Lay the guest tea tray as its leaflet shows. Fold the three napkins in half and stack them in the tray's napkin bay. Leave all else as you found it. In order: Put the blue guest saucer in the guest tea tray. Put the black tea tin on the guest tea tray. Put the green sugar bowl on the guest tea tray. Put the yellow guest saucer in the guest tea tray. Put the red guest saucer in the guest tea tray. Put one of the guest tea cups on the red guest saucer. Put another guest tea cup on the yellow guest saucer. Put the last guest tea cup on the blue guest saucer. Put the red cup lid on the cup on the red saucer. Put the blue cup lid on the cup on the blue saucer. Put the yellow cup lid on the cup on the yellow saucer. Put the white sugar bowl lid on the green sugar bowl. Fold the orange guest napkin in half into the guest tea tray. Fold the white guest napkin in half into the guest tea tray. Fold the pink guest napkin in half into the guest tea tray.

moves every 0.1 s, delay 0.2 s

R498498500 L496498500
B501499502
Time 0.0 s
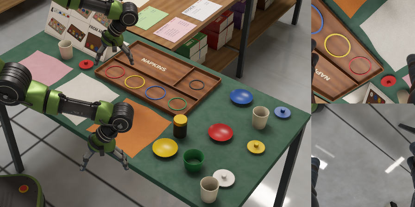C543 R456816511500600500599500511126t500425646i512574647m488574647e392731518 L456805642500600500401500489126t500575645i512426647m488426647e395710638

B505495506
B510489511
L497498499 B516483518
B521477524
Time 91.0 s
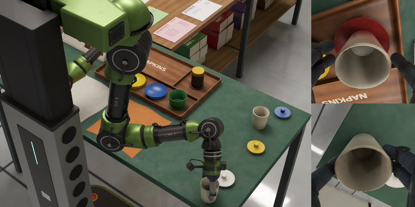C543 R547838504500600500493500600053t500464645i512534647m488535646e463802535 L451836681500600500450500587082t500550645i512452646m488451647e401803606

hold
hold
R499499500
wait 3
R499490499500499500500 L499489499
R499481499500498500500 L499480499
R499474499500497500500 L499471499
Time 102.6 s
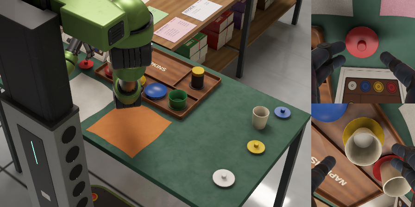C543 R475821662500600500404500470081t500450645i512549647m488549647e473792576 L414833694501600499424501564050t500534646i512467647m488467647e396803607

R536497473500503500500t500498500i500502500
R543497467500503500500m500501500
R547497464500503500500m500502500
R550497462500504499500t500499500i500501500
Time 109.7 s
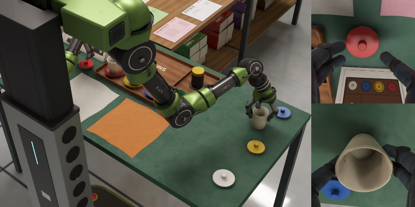C543 R605838596499600500408500539053t500465645i512535647m488535647e517793556 L415833694501600500424501564050t500534646i512467647m488467647e396803607

R491458501500498499500
R483454504500496500500
R473456507500494500500
R460468512500492500500
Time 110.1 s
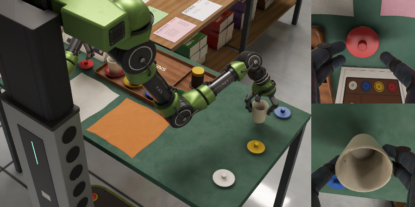C543 R603828596501600500407501538053t500465645i512535647m488535647e517793556 L415833694501600500424501564050t500534646i512467647m488467647e396803607

R450481515500491500500
R444492517500490500500
R442497518500490501500
R442498518500490501500
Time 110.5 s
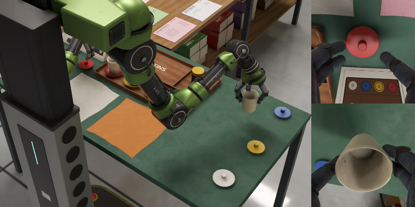C543 R590818600501600500404501529053t500465645i512535647m488535647e512795556 L415833694501600500424501564050t500534646i512467647m488467647e396803607

R443498518500490501500
R442499517500490501500
R442499517500490501500
R442499517500490501500
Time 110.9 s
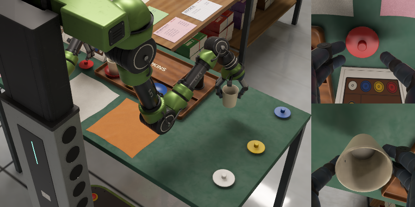C543 R571818606501600500402501518053t500465645i512535647m488535647e501799553 L415833694501600500424501564050t500534646i512467647m488467647e396803607

R443498518500490500500
R443498519500489500500
R443499519500489501500
R444499522500490501500
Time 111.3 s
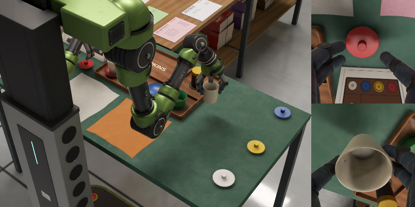C543 R552817612501600500400501506053t500465645i512535647m488535647e493801549 L415833694501600500424501564050t500534646i512467647m488467647e396803607

R445500525500492501500
R448500530501493501500
R450500532501493501500
R451501534500493501500
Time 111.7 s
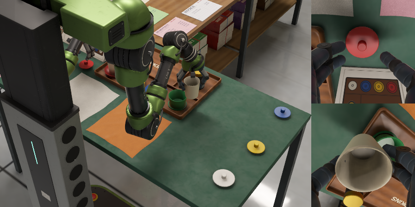C543 R534817619501600499400501495053t500465645i512535647m488535647e488802548 L415833694501600500424501564050t500534646i512467647m488467647e396803607

R451501534500493500500
R451501534500494500500
R451501535501494501500
R452505534501494501500
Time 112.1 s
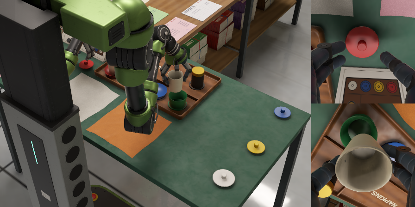C543 R518818631501600499401501488053t500465645i512535647m488535647e485801552 L415833694501600500424501564050t500534646i512467647m488467647e396803607

R456511531500494501500
R468521522500495500500
R481529513
R492530504
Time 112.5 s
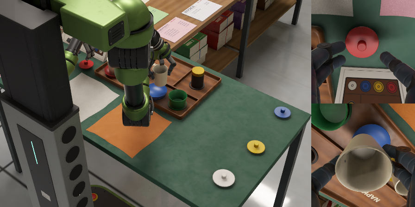C543 R502820642501600500402501481053t500465645i512535647m488535647e482800559 L414833694501600500424501564050t500534646i512467647m488467647e396803607

R498524500501500501500
R500515498
hold
hold
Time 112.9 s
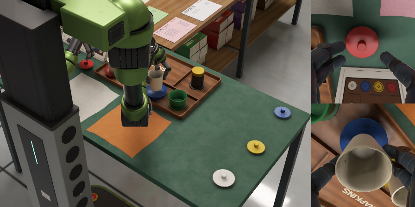C543 R499829644501600500402501479053t500465645i512535647m488535647e481800558 L414833694501600499424501564050t500534646i512467647m488467647e396803607

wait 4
R501499499
hold
hold
R500500498
R500502498
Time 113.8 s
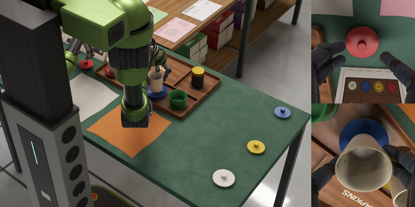C543 R499831644500600500402500479053t500465645i512535647m488535647e481800558 L414833694501600499424501564050t500534646i512467647m488467647e396803607

R500504498
R500505498
R500505499
R500505499
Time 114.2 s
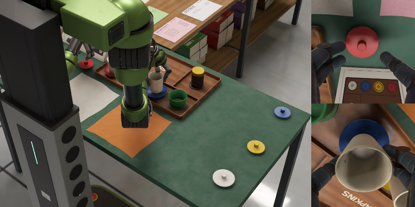C543 R499832644500600500402500479053t500465645i512535647m488535647e481800557 L414833694501600499424501564050t500534646i512467647m488467647e396803607

R500505499
R500506499
R500506498
R500506498
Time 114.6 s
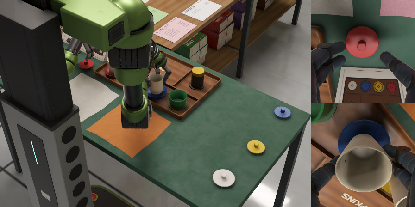C543 R499833644500600500402500479053t500465645i512535647m488535647e481800557 L415833694501600499424501564050t500534646i512467647m488467647e396803607

R500506498
R500506499
hold
R500499499
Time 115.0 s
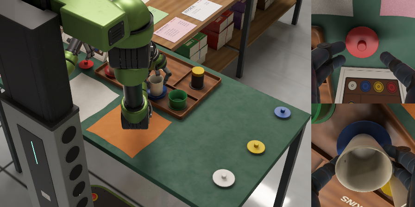C543 R499836644500600500402500479053t500465645i512535647m488535647e481800556 L414833694501600499424501564050t500534646i512467647m488467647e396803607

hold
hold
hold
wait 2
Rt500510499i500490498
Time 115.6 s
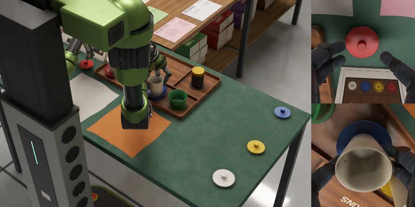C543 R499836644500600500402500479053t500465645i512535647m488535647e481800556 L415833694501600499424501564050t500534646i512467647m488467647e396803607

Rt500505499i500495499m500496499
Rt500499500i500501500m500501500
Rt500499500i500502500m500502500
Rt500497500i500503500m500503500
Rt500497500i500504500m500504500
Rt500491500i500509500m500509500
Rt500488500i500511500m500511500
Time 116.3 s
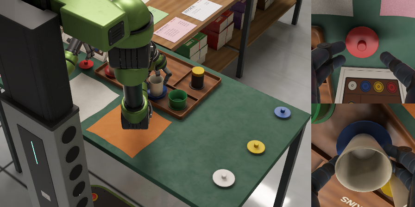C543 R499836644500600500402500479057t500463645i512537647m488537647e481800556 L414833694501600499424501564050t500534646i512467647m488467647e396803607

hold
hold
hold
hold
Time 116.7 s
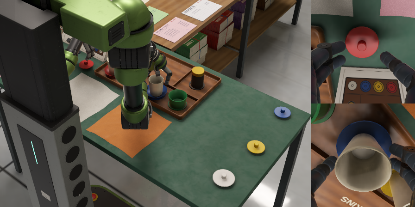C543 R499836644500600500402500479077t500452645i512547647m488547647e481800556 L414833694501600499424501564050t500534646i512467647m488467647e396803607

hold
R500494499
R500484499
R500475499500499500500
R500471499
R500469499
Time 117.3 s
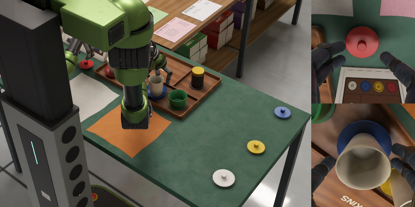C543 R499834644500600500402500479081t500450645i512548647m488548647e481800556 L415833694501600499424501564050t500534646i512467647m488467647e396803607

R500469499
R500475499
R500485499
hold
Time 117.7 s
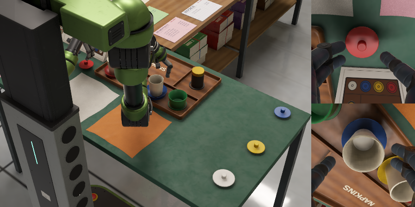C543 R499826644500600500402500479081t500450645i512548647m488548647e481800559 L414833694501600499424501564050t500534646i512467647m488467647e396803607

hold
hold
R502499498t500501500
R508499494500501501500
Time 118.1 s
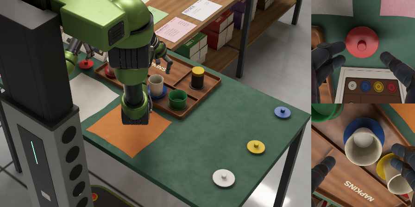C543 R499821644500600500402500479081t500450645i512548647m488548647e481799560 L414833694501600499424501564050t500534646i512467647m488467647e396803607

R516498489i500499500 L500500499t500499500i500501500m500501500
R527498483500502500500t500505500i500497500m500497500 L500501499
R536497477500502500500t500504500 L501502499
R544497472500503500500 L501503500m500501500
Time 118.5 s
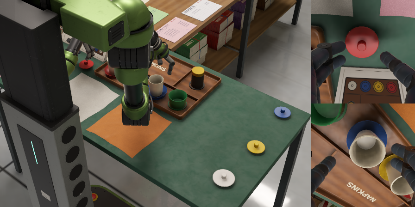C543 R502821642500600500402500479080t500451645i512548647m488548647e482799560 L414833694501600499424501564050t500534646i512467647m488467647e396803607

R549497469500503500500t500507500i500494500m500494500 L501503500t500499500
R551497468500503500500t500502500i500499500m500499500 L501503500i500501500m500501500
R552497468500503499500t500505500i500496500m500497500 L500503500
R552496467500503499500t500501500i500497500m500497500 L500503500t500496499i500503499m500503499
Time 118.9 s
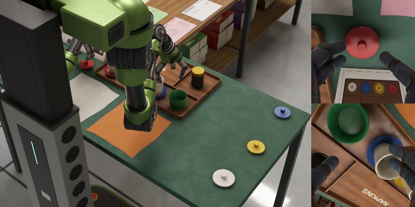C543 R517820633499600500402499482070t500457645i512544647m488544647e485801554 L415834694501600499424501564048t500533646i512468647m488468647e396803607

R552496468500503499500t500503500i500498500m500498500 L500503500t500499500i500501500m500501500
R553497470500503500500t500507500i500495500m500494500 L501503500t500496499i500503499m500503499
R555499474500503500500t500501500i500499500m500499500 L501503500t500500501i500500501m500500501
R557501479500504499500t500504500i500496500m500497500 L501503500i500501500m500501500
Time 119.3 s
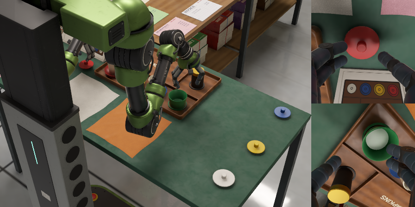C543 R534819623499600500401499486065t500459645i512541647m488542647e488802550 L415836695501600499424501564044t500531645i512469646m488469646e396803607

R559502484500505499500t500501500i500497500m500497500 L500503500i500500501
R559503489500505499500t500503500i500498500m500498500 L500503500501500501500i500501500
R560504492500505499500t500507499i500495499m500495499 L500503499t500499499
R560505494500505499500t500501500i500499500m500499500 L500503499i500501500m500501500
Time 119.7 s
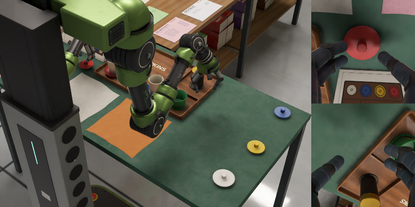C543 R553819617499600500400499490058t500463645i512538647m488538647e492801550 L415837695501600499424501564044t500531646i512470647m488470646e396803607

R560505494500505499500t500504500i500496500m500496500 L500503499t500498499m500501500
R560505494500505499500t500498501i500499501m500498501 L499504500t500500501i500501500
R560505495500505499500i500498500m500497500 L499505500t500500501
R559505495500505499500t500499500 L499506500i500501500m500501500
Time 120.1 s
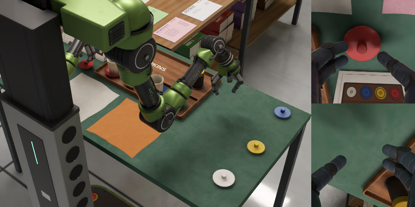C543 R573821616499600500400499496051t500467645i512535646m488535646e501798555 L415838695500600500424500564041t500529645i512471647m488471646e396803606

R559505495500505499500 L500506499t500499499
R559505495501505499500t500504500i500497500m500497500 L500505499t500499499
R560505495501505499500t500502500m500498500 L500505499i500501500m500501500
R560505495501505499500t500503500m500498500 L499505500
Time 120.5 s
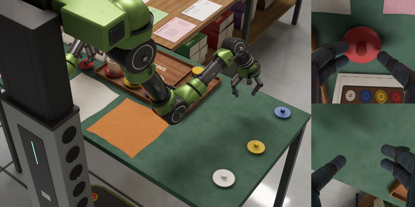C543 R593823614499600499400499502050t500466645i512534646m488533646e512794560 L415840695500600500424500564041t500529646i512471647m488471646e396803606

R560505495500505499500t500501500i500498500m500498500 L499506500
R558508494500505499500t500504500i500498500m500497500 L499506499t500497500i500503500m500503500
R556513494500505499500t500501500m500498500 L499506499t500500501i500501500m500501500
R548518493500505499500t500503500i500497500m500498500 L500505499
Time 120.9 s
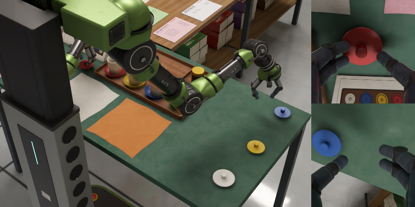C543 R613825613499600500400499507045t500469645i512531646m488531646e525786564 L415842695500600500424500564039t500529645i512472647m488472646e396803606

R539522494500504499500t500500501i500499500m500499500 L500504499t500501500
R527520495501503499500t500499500 L499503499
R518516496 L499502500
R510509497
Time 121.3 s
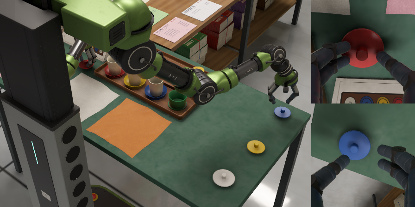C543 R629832611499600499401499512041t500471646i512529646m488529646e537776568 L416844695500600500424500564038t500528646i512473647m488473646e396803605

R504504499500501499500 L499501500
hold
R499499500
hold
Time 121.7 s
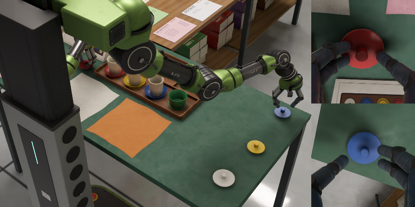C543 R633835611499600500401499514042t500470645i512529646m488529646e541772568 L416844695500600500424500564038t500528645i512473646m488473646e396803605

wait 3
R497498500 Li500499500
hold
hold
Lm500499501
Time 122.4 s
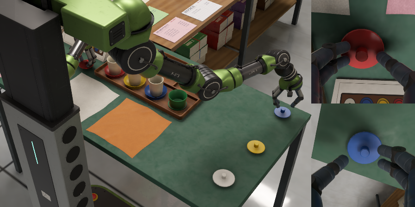C543 R633835611500600500401500514042t500470645i512529646m488529646e541772568 L416844695500600500424500564038t500528645i512473646m488473646e396803605

R499499500 Li500499501
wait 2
R500504502t500502500i500498500m500498500 L499500499
R500510504t500506499i500496499m500496499
R500515504500499500500t500502500i500498500m500499500
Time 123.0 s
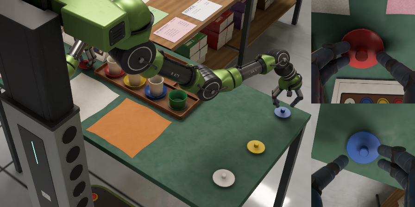C543 R632835611500600500401500514042t500470645i512529646m488529646e541772568 L415844695500600500424500564038t500528645i512473647m488473647e396803605

R500517503t500505499i500496499m500496499 L499499500m500499500
R500517501t500499501i500501501m500501501 L499499500500499500500
R499516501
R498511500 Li500500499
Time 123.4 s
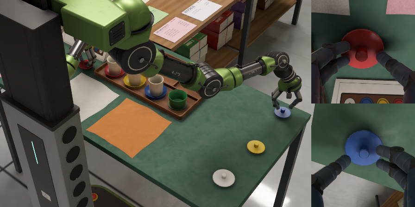C543 R633839612500600500401500513036t500473645i512526646m488526646e542770570 L415844695500600500424500564038t500528645i512473647m488473647e396803605

Lm500500499
hold
Lm500501500
hold
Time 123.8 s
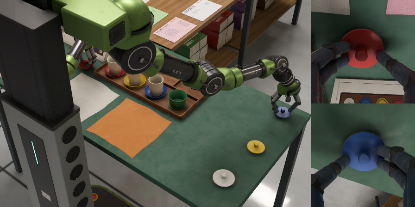C543 R633844613500600500401500513037t500472646i512527647m488527647e543769570 L415844695500600500423500564038t500528645i512473646m488472647e396803605

hold
R499499499
hold
L498500500
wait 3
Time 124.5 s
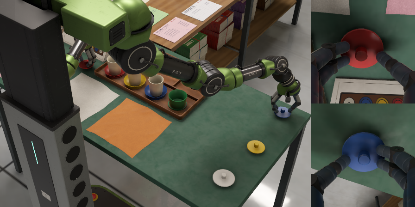C543 R633844612500600500401500513038t500472646i512527647m488527647e543769570 L415844695500600500423500564038t500528645i512473646m488473647e396803605

hold
Rt500506500i500494500m500494500 Lt500496500i500504500m500505500
hold
Rt500506500 Lt500496501m500505500
Rt500506500i500494500m500494500 Lt500496501i500504501m500505500
Rt500506500i500494500m500494500 Lt500495500i500504500m500505500
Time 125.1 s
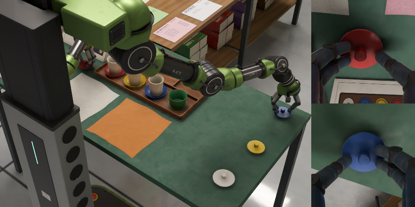C543 R633844612500600500401500513030t500476646i512524647m488524647e543769570 L415844695500600500423500564033t500526645i512475646m488476647e396803605

Rt500506500i500494500m500494500 Lt500494500i500504501m500505500
Rt500506500i500494500m500494500 Lt500494500i500505500m500505500
Rt500506500i500494500m500494500 Lt500494500i500505500m500505500
Ri500494500m500494500 Lt500494500i500506500m500505500
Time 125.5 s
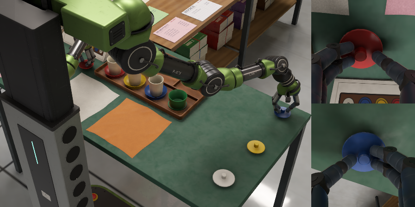C543 R633844612500600500401500513017t500483646i512517647m488517647e543769570 L415844695500600500423500564023t500521646i512479647m488482647e396803605

Rt500503499i500498499m500498499 Lt500494500i500506500m500506500
Rt500506497i500495497m500497498 Lt500495500i500505500
Rt500509495i500493496m500496497 Lt500498499i500501499m500501499
Rt500506497i500495497m500497498 Lt500495497i500503498m500503498
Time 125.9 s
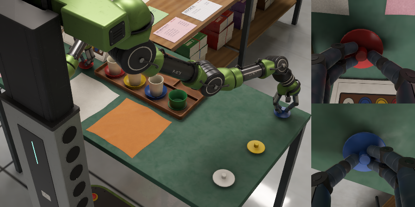C543 R633844612500600500401500513010t500486646i512514648m488512647e543769570 L415844695500600500423500564011t500514646i512485647m488487647e396803605

Ri500494498m500498499 Lt500492496i500506497m500505497
Rt500504498 Lt500491496i500508497m500507497
hold
Lm500506498
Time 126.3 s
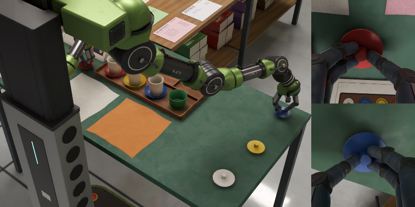C543 R633844612500600500401500513008t500488645i512515646m488512646e543769570 L415844695500600500423500564009t500512645i512485646m488488646e396803605

hold
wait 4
L499492499500501499500
L499484499500503499500
L499473500500504499500
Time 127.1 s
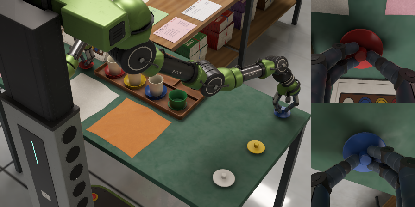C543 R633844612500600500401500513009t500487645i512514647m488512646e543769570 L415844695500600500423500564008t500512645i512485646m488488646e396803605

L499465500500505500500
L499458500500506500500
L499454500500507500500
L502452498500508500500
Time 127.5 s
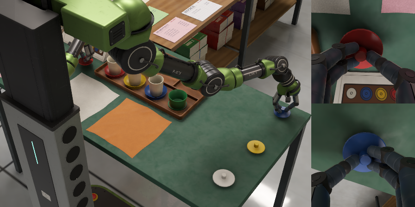C543 R633844612500600500401500513009t500487645i512514647m488512646e543769570 L415837695501600500425500567008t500512645i512485646m488488646e396803606

L507454496500508500500
L519463491500508500500
L530473487499509500500
L538485483499509500500
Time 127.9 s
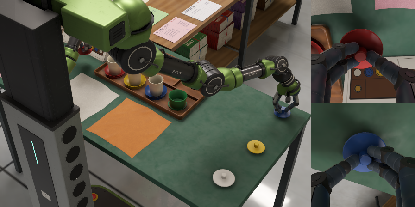C543 R633844612500600500401500513009t500487645i512514647m488512646e543769570 L416822695500600500431500573008t500512645i512485646m488488646e397803610

L543493482500508500500
L544497481500508499500
L545499481500508499500
L544499481499508499500
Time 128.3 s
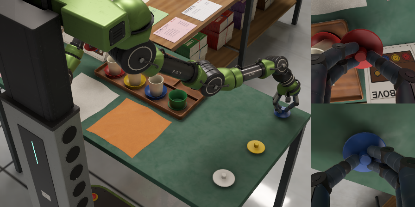C543 R633844612500600500401500513009t500487645i512514647m488512646e543769570 L427815691500600500439500579008t500512645i512485646m488488646e400802611

L543500481500507500500
L538503484500506500500
L531507487500505499500
L519511492
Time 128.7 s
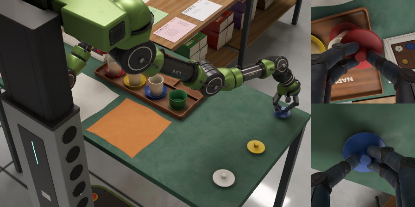C543 R633844612500600500401500513009t500487645i512514647m488512646e543769570 L442815685500600500446500584008t500512645i512485646m488488646e404802612

L508512495499502499500
L501510498
hold
hold
